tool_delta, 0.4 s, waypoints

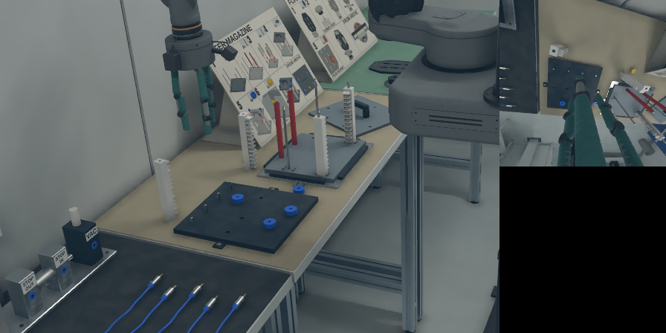R -173 637 1509, 1 100 -1, -43 1 90, 55. Base. Camera 841, -5 45 89, 99 10 0

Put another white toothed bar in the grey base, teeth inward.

R596512530498500505502 B500500500
